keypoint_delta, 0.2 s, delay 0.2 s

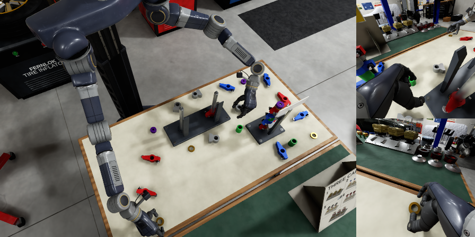R -101 1076 88, 40 89 21, 46 0 -89, 28, tips 16 17 106, 16 76 107, 6 43 75, -10 40 66, -21 39 60. L 286 996 607, -46 88 -11, -22 0 97, 33, tips 15 -14 125, 15 -80 125, 6 -43 74, -10 -40 66, -22 -39 59. Base. Camera 1094, -2 87 50, 100 2 0

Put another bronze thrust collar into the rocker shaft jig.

R501520500502499496498499505t500500500i500500500m500500500r500500500l500500500 L500500500500500495498500504t500500500i500501500m500500500r499500500l500500500 B500500500
